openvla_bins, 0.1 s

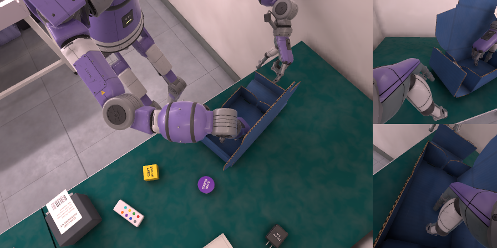R 150 47 838, -15 52 84, 83 -40 40, 22, tips 15 21 125, 15 72 125, 6 43 74, -10 40 66. L 306 -192 894, -43 63 65, -55 -75 37, 49, tips 15 -3 124, 15 -91 126, 6 -44 74, -10 -40 66. Base. Camera 830, -10 -38 -92

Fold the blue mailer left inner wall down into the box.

128 128 128 128 128 128 92 128 128 128 128 128 128 128 128 128 128 128 128 124 134 131 128 126 129 130 128 128 128 128 128 128 128 128 128 128 128 128 128 128 128
